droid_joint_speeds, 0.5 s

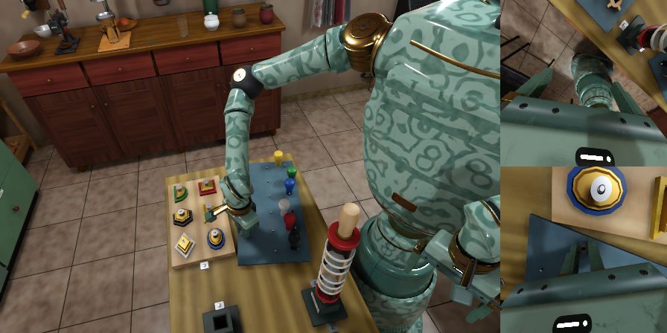R joints 63 51 -96 92 86 -72 70, 416 -299 25, -1 0 -100, -2 -100 0, 18. L joints 90 45 -104 142 102 -99 130, 282 157 220, 4 0 -100, 0 -100 0, 110. Torso joints 383. Base. Camera 687 140 810, -42 -58 -70, -78 63 -6

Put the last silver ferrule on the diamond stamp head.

[0.16, 0.11, 0.04, 0.17, 0.18, -0.21, 0.06, 1.00, 0.00, 0.00, 0.00, 0.00, 0.00, 0.00, 0.00, 0.00, 0.000, 0.000, 0.000, 0.000]
